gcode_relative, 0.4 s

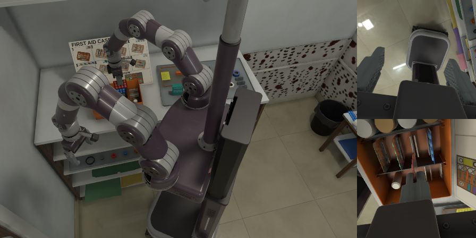R 509 -281 154, -1 -1 -100, 56 -83 0, 3. L 420 180 212, 0 0 -100, 0 -100 0, 94. Base. Camera -130 559 1168, 21 -57 -80, -93 -36 2

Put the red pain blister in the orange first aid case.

T1 G91 G1 X8.7 Y6.4 Z0.0 A-0.2 B-0.1 C0.5 S0.0
T2 G91 G1 X-0.4 Y-0.2 Z0.2
